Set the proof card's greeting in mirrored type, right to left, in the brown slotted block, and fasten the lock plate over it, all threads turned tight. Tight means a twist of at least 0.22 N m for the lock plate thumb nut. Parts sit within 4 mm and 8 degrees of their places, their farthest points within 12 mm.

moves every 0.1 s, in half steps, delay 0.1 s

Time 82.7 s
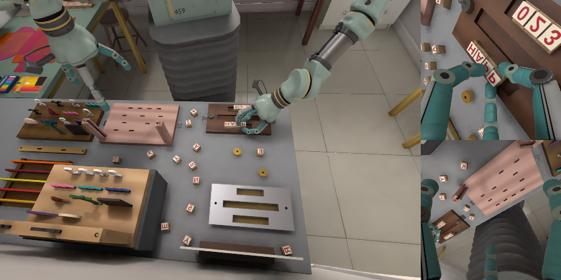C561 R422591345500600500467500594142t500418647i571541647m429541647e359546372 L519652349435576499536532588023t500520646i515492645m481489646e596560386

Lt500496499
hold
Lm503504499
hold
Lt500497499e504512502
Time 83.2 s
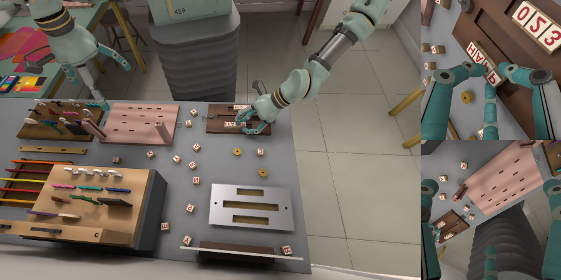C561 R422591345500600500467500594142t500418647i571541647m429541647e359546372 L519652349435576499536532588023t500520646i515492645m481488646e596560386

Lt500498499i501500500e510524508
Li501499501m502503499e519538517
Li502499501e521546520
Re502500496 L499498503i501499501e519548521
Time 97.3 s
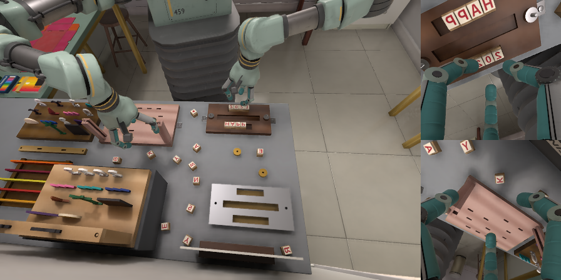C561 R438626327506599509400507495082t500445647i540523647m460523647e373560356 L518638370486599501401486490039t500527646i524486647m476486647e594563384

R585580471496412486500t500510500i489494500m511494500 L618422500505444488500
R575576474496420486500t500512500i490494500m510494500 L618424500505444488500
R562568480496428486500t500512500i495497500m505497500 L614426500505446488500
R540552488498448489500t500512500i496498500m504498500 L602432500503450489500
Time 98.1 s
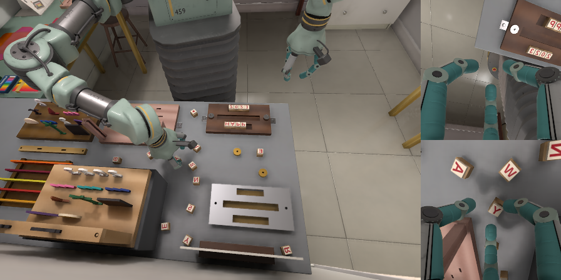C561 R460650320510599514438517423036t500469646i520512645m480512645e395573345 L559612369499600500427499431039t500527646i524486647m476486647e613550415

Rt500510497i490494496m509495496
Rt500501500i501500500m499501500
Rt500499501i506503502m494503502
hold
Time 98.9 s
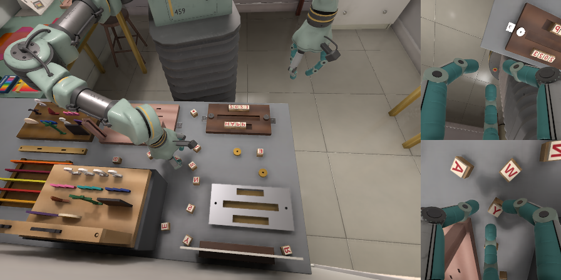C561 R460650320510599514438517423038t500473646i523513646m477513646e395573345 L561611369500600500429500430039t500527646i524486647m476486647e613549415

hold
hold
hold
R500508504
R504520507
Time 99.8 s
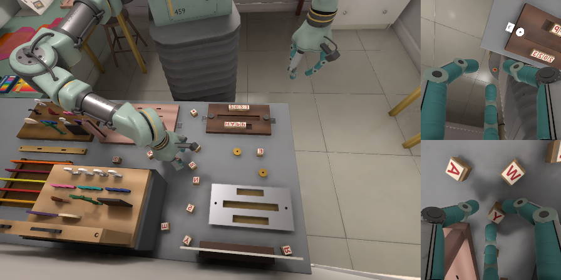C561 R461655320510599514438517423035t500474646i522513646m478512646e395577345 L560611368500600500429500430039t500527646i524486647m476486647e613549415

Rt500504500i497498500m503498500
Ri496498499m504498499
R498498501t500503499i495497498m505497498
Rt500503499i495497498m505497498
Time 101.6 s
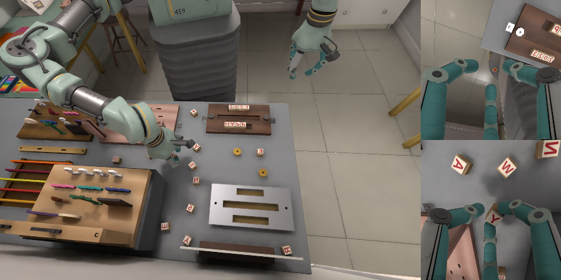C561 R459647319510599514438517423024t500481645i518509646m482509646e394571345 L560611368500600500429500430039t500527646i524486647m476486647e613549415

R570484533503526501500
R601490549506542503500
R626492560508554505500
R634494562509558504500
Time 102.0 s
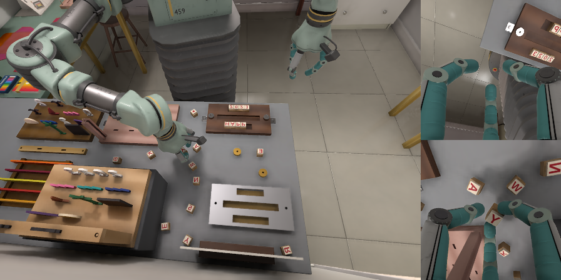C561 R474645325512598514424518437024t500481645i518509646m482509646e405572342 L560611368500600500429500430039t500527646i524486647m476486647e613549415

R638494565509560504500
R637496563509560504500
R638494565509560504500
R634496562509560504500
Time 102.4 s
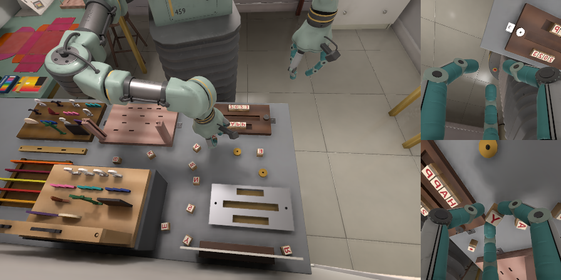C561 R497644335514598515408518466024t500481645i518509646m482509646e420575341 L560611368500600500429500430039t500527646i524486647m476486647e613549415

R623496560509554504500
R607498551508548502500
R575504537507536500500
R544508523504524500500
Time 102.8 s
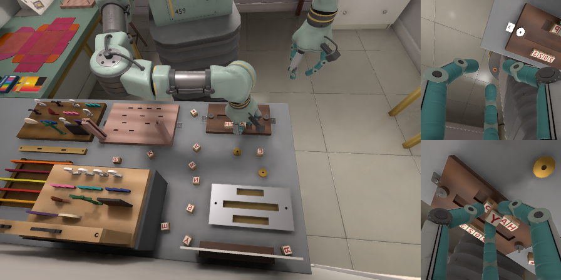C561 R523644346517597516401516505024t500481645i518509646m482509646e444580343 L561611368500600500429500430039t500527646i524486647m476486647e613549415

R515508510502512499500
R503502505
R498498501
R498496501500500500500
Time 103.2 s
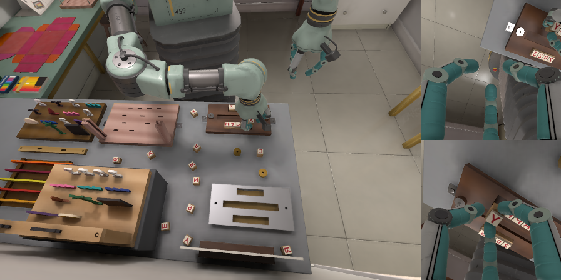C561 R527646348518597516402516513024t500481645i518509646m482509646e446581344 L560611368500600500429500430039t500527646i524486647m476486647e613549414

hold
hold
hold
R497504502
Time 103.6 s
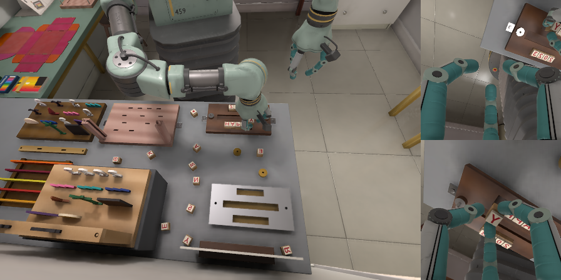C561 R527645348518597516402516513024t500481645i518509646m482509646e447581344 L560611368500600500429500430039t500527646i524486647m476486647e613549415

R495510503498500501500
R495514503
R497514502
R497514502
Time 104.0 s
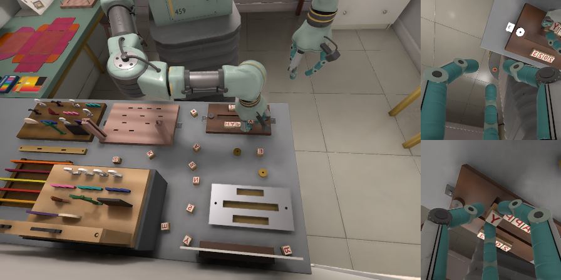C561 R527648348517597515402516513024t500481645i518509646m482509646e447583344 L560611368500600500429500430039t500527646i524486647m476486647e613549415

R497514502
R495510503
R492506502
R492502502
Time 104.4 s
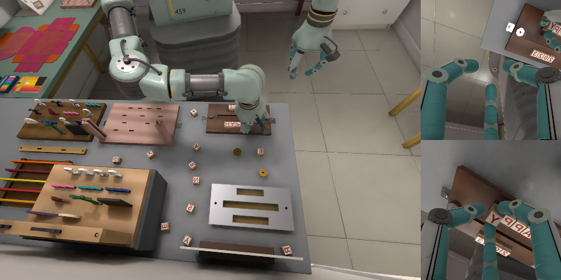C561 R526651348517597515402515513024t500481645i518509646m482509646e446584344 L560611368500600500429500430039t500527646i524486647m476486647e613549415

hold
R497502502
R497502499
R498502497
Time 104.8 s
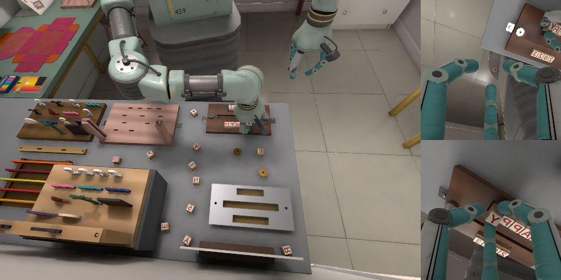C561 R526651348517597515402516513024t500481645i518509646m482509646e446585344 L560611368500600500429500430039t500527646i524486647m476486647e613549415

R498500497
R498500501491500501500
R497502506482500501500
R499504510475498501500
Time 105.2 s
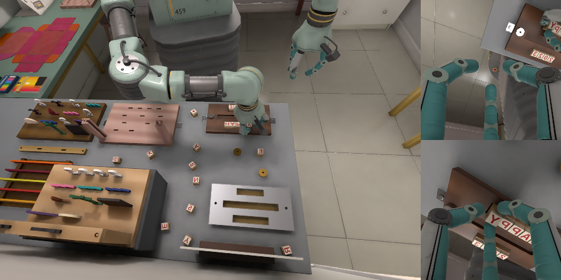C561 R526652348517598510402516512024t500481645i518509646m481509646e446584344 L560611368500600500429500430039t500527646i524486647m476486647e613549415

R500508512475498501500
R499504510482500501500
hold
hold
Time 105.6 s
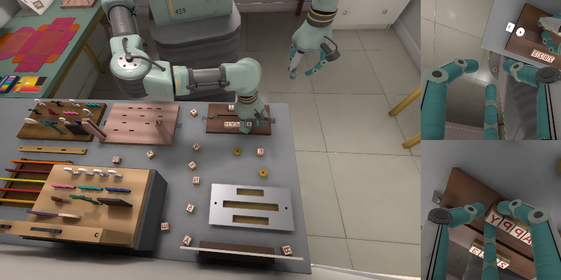C561 R526653349516599499402516510024t500481645i518508646m482509646e447583344 L560611368500600500429500430039t500527646i524486647m476486647e613549415

hold
hold
R498498501
R501498502t500498500i498501499m502501499
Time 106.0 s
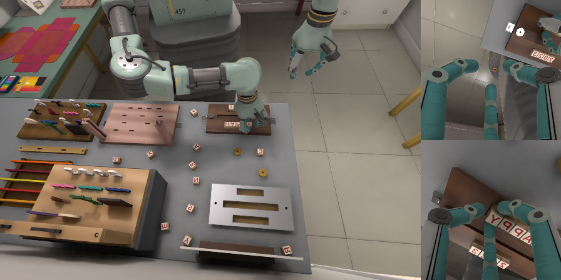C561 R526653349516599499402516510024t500481645i518508646m482509646e447583344 L560611368500600500429500430039t500527646i524486647m476486647e613549414

R503496501t500494501i502503500m498503500
R503492501t500492501i505505501m495505501
R501484502i505504501
R499474503
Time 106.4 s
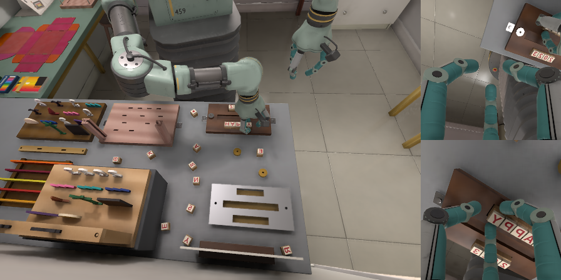C561 R527653348516599499402516510035t500474646i522512646m478513646e448582345 L560611368500600500429500430039t500527646i524486647m476486647e613549415

R497466502
R489458502500504500500 L494498501
R467442503502512503500 L483502494498500501500
R442424504505524504500 L467510483496500505500e489502474
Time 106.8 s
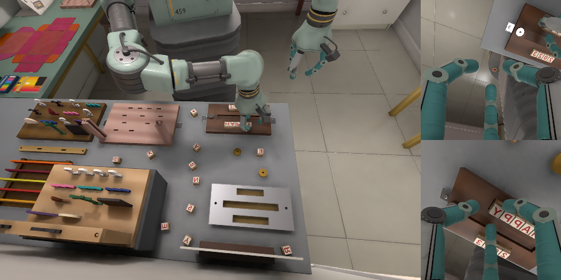C561 R525645349515599498402515513038t500473646i524513647m477513647e446577343 L560611368500600500429500430039t500527646i524486647m476486647e613549414

R419414504506532506500 L438522462493502509500e479508449
R403410504506538506500 L415532446490502511500e466516427
R396410505507538508500 L397538435489504513500
R394412505505540509500 L390540432488504514500
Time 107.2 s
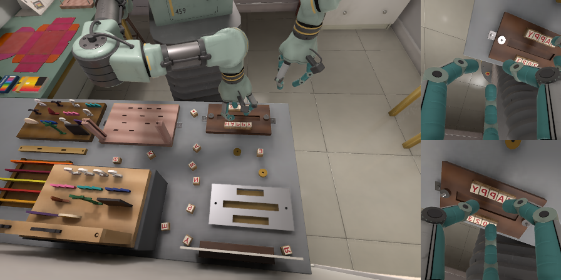C561 R508629349512599499407511535038t500473646i524513647m477513647e432567341 L546617359494600495428492431039t500527646i524486647m476486647e607551402

R395412506505540509500 L389542431486504515500
R393412507504540507500 L388542432486504515500
R393412507504538507500 L389542431486504515500
R393412507502538508500 L387542430486504515500
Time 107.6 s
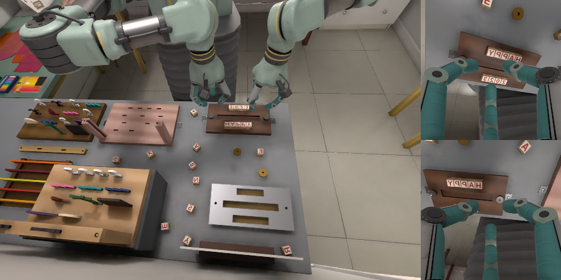C561 R489613350507600499419506558038t500473646i524513647m477513647e415556342 L525626345484598488428480434039t500527646i524486647m476486647e595559386

R395414506503538510500 L388544429484504516500
R397416507502538508500 L388544429484504516500
R408424505502534508500 L391544430486504515500
R422436506501530506500 L389542431485504514500
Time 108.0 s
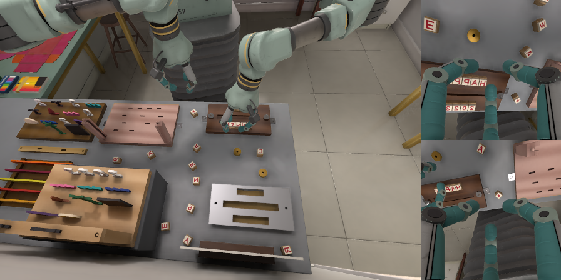C561 R469598351502600499435502576038t500473646i524513647m477513647e399546347 L503634332474594480429467438039t500527646i524486647m476486647e582569374

R445454505503522505500 L391544430485504514500
R465470504502514503500 L394544430485504514500
R486484504 L404544436485504514500
R497492502 L419540446487502513500
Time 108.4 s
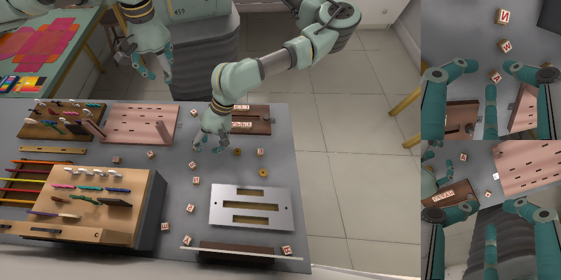C561 R461591352500600500444500583038t500473646i524513647m477513647e392542350 L482643319465590473430456443039t500527646i524486647m476486647e565580366

L445534463489502509500
L471526478
L489516493495500503500
hold
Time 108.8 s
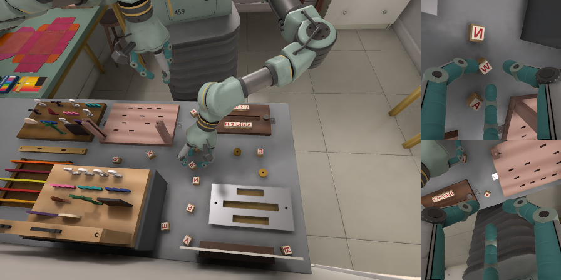C561 R461591352500600500444500583038t500473646i524513647m477513647e392541350 L474649313461587470432451446039t500527646i524486647m476486647e559586364

hold
hold
L501496502
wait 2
R502498503 L502496503
R504498502 L504496502
hold
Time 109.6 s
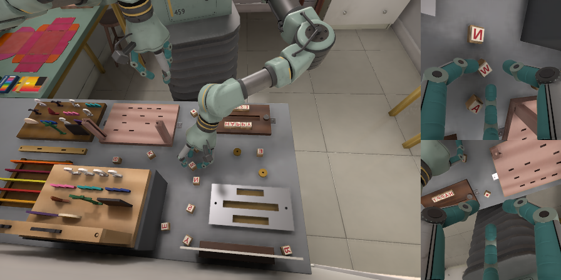C561 R461591352500600500444500583038t500473646i524513647m477513647e392542350 L474649313461587469432450446039t500527646i524486647m476486647e559587364

hold
hold
L495508499
L490520494
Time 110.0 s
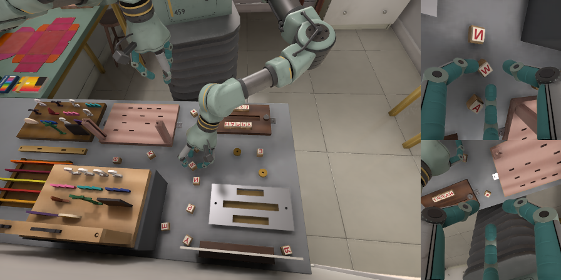C561 R462591352500600500443500582038t500473646i524513647m477513647e392542350 L474649313461587469432450446039t500527646i524486647m476486647e559587364

L487528494
L492526495t500496500i496502500m504502500
L497518499i495503500
Lt500496500m505503500
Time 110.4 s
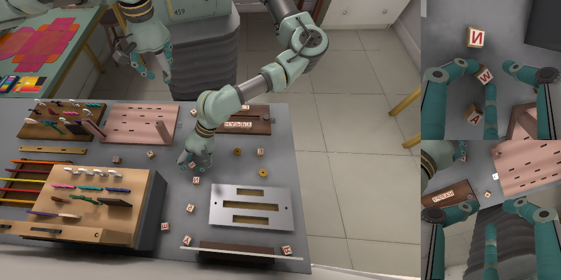C561 R461591352500600500443500582038t500473646i524513647m477513647e392542350 L473654311461587469432450446033t500524646i522487647m478487647e556590364

Lt500499500i498501499m502501499
L502496503t500496499i495503498m505503498
Lt500499500i498501499m502501499
Lt500497499i495503499m505503499
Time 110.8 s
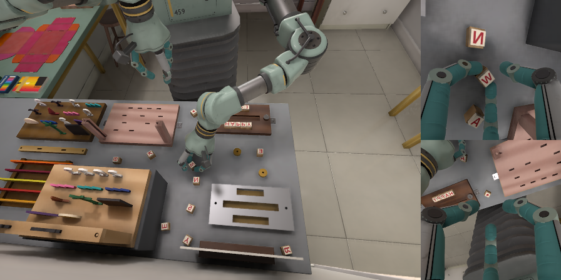C561 R461591352500600500443500582038t500473646i524513647m477513647e392542350 L473655312461587469432450446026t500521646i519490646m481490646e556591364

L502494503
L503488505
L508476509i496501498m504501498
L512464512e516474500
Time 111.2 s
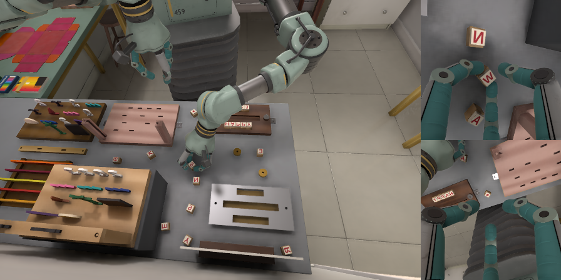C561 R461591352500600500443500583038t500473646i524513647m477513647e392542350 L473653312461587469432450446024t500520645i518491646m482491646e557590364

L517456513
L515458514
L511472510m504501499
hold
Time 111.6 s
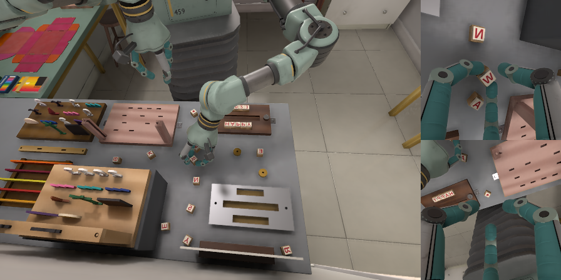C561 R462591352500600500443500582038t500473646i524513647m477513647e392541350 L476646314461587469432450446024t500520645i518491646m482491646e561584365

hold
hold
L512490512500504500500
L529484525499510498500
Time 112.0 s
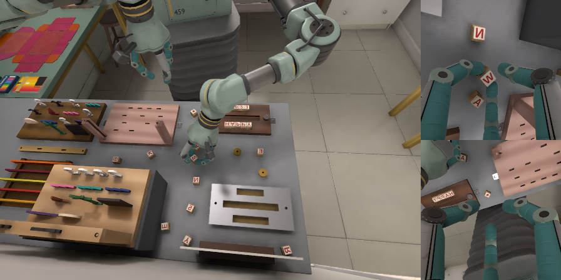C561 R461591352500600501444500583038t500473646i524513647m477513647e392542350 L476646314461587469432450447024t500520645i518491646m482491646e561584365

L561482548496522498500
L588488571495532496500
L609492587494540494500
L614494595492544495500
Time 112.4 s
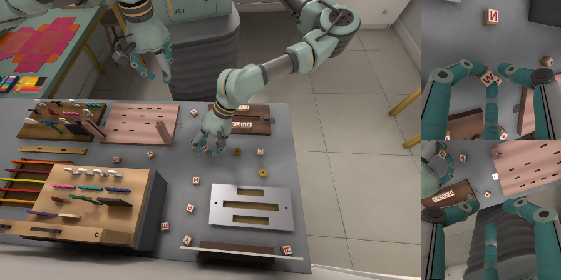C561 R461591352500600500443500583038t500473646i524513647m477513647e392542350 L490644325458587474422451461024t500520645i518491646m482491646e578581372

L617496596494546497500
L617498596494546497500
L616496594492546498500
L613496593490546499500
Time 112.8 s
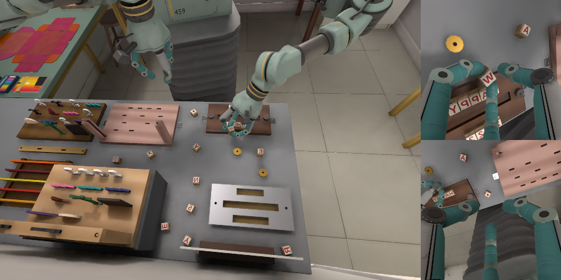C561 R462591352500600500443500583038t500473646i524513647m477513647e392542350 L513643343453586482414451489024t500520645i518491646m482491646e599578389

L605498587491542501500
L590500577493536500500e559484593
L562506554494528501500
L537508531496520500500
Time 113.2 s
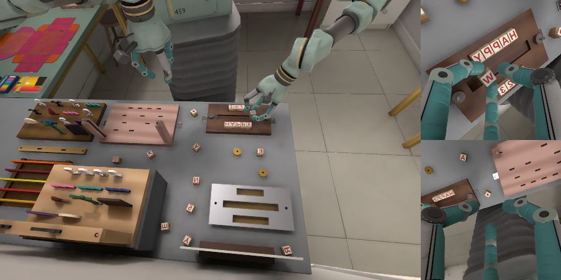C561 R462591352500600500443500583038t500473646i524513647m477513647e392542350 L529643356449585488414450510024t500520645i518491646m482491646e610576405

L515508514
hold
hold
hold
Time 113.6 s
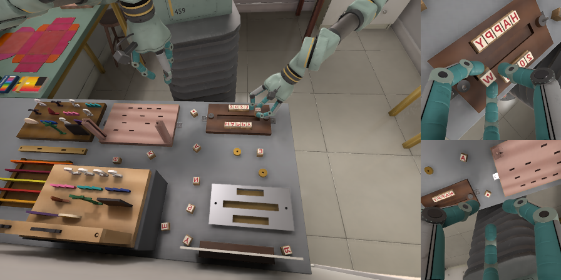C561 R462591352500600501444499583038t500473646i524513647m477513647e392541350 L532645359448585491415450516024t500520645i518491646m482491646e613575410

L499498503
hold
L498504501501502497500
L497510499502502496500
L497514499502502496500
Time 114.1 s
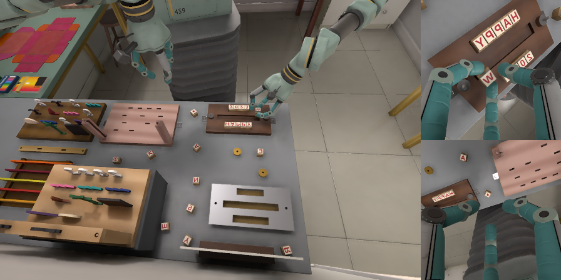C561 R462591352500600500443500582038t500473646i524513647m477513647e392541350 L532645359449585491415451516024t500520645i518491646m482491646e613576410

L498516501
L498518504
L498520504
L499516503
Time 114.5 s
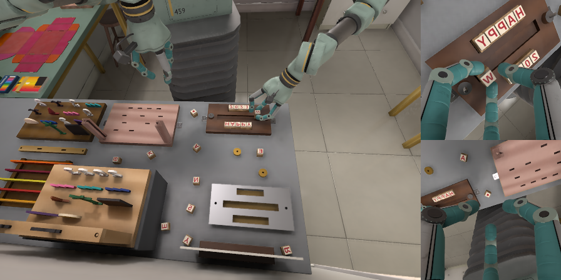C561 R462591352500600500443500582038t500473646i524513647m477513647e392541350 L532648359450586492414452517024t500520645i518491646m482491646e612577408

L499510503
L498502504
L497500506502500499500
L498500504509500499500
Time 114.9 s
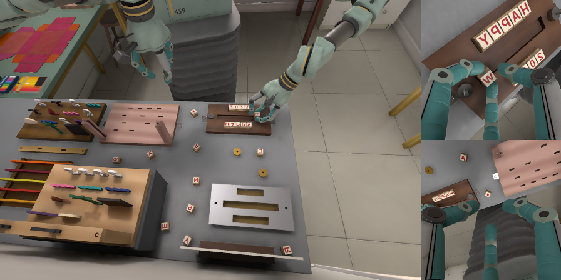C561 R462591352500600500443500582038t500473646i524513647m477513647e392541350 L532651359450586492414452516024t500520645i518491646m482491646e612578408

L496502498518500499500
L492502495524500497500
L490502494524500497500
L486500496515500498500
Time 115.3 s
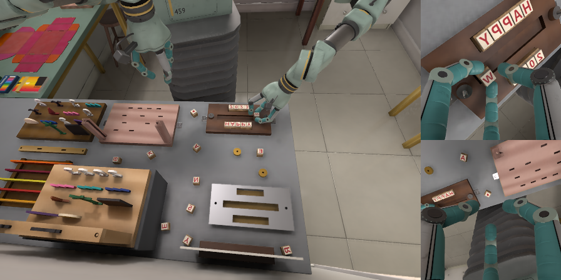C561 R462591352500600500443500583038t500473646i524513647m477513647e392541350 L532652359451587500414451512024t500520645i519491646m482491646e610578404

L486500499
L488500503
L490502503500500500500
hold
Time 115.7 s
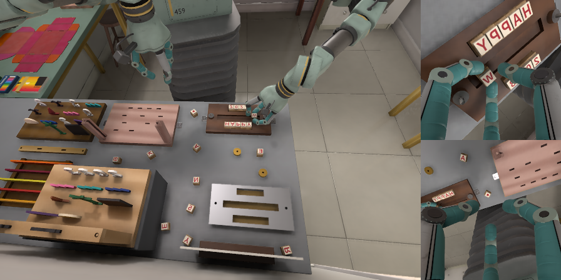C561 R462591352500600500443500582038t500473646i524513647m477513647e392541350 L530652358452587506413451509024t500520645i519491646m482491646e607578400

hold
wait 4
L498498501
hold
hold
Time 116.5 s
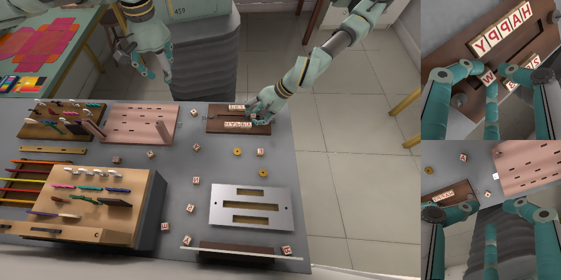C561 R462591352500600500443500583038t500473646i524513647m477513647e392541350 L529653358451587506413451509024t500520645i519491645m482492646e607579400

R493498492500510500500 L497498502i496500499m503500499
R485498479500522500500 L494496501t500503501i500498500m500498500
R471498454500542500500 L492494502t500506501i504496501m496496501
R460498433500560500500 L492492502t500507501i505495501m495495501
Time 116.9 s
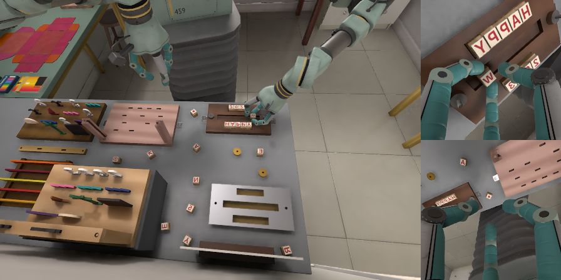C561 R460591348500600501454499589038t500473646i524513647m477513647e390542351 L529653358451587506413451509028t500522646i519490646m481490646e607579399

R450498416498576501500 L495484503i505496501m495496501
R447498410498582501500 L498474501
R451498417498578501500 L501468495i501499500m499499500
R459498431500566500500 L503466482
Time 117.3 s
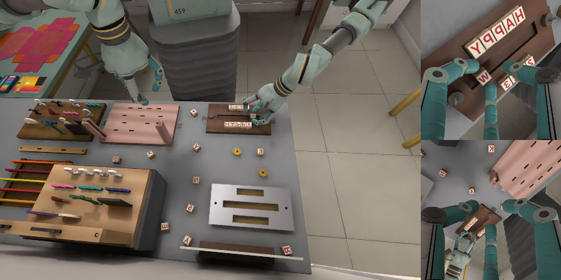C561 R450591332500600501503499600038t500473646i524513647m477513647e384544353 L528649358451587506413451509038t500527646i524486647m476486647e607577400

R471498450498548501500 L511472447
R481498467498530501500 L517480411498502501500
R491498484498514501500 L521490383
L524496375498502501500
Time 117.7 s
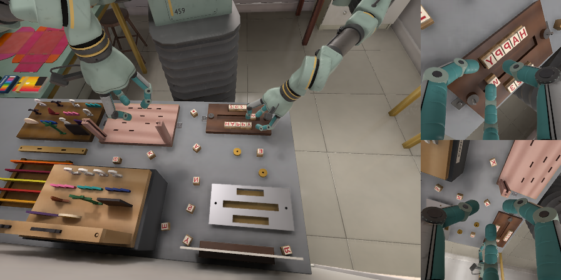C561 R446591324500600501527500596038t500473646i524513647m477513647e383544353 L531645344451587507414451509038t500527646i524486646m477486647e602575393

L520502381498502501500
L515506399
R499496505499500498500 L505514434
L499518466
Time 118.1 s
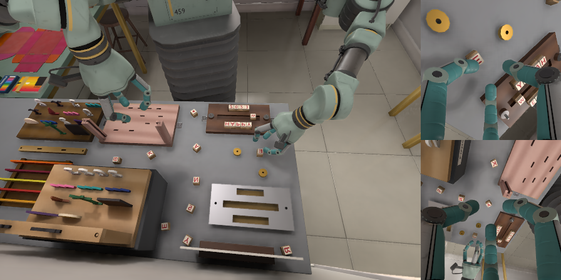C561 R446591324499600500527500596038t500473646i524513647m477513647e383544353 L534646325450586507414450510038t500527646i524486646m477486647e594577384

L497514490
hold
hold
hold
L493508504500502500500
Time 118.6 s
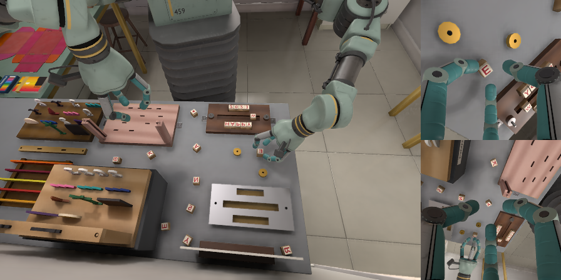C561 R446591324500600500527500596038t500473646i524513647m477513647e383544354 L533649322450587507414450510038t500527646i524486646m477486647e590579381

L484520505
L482528506e484514489
L489526504t500496500i497502500m504503500
L495516503t500495500i496502500m505503500
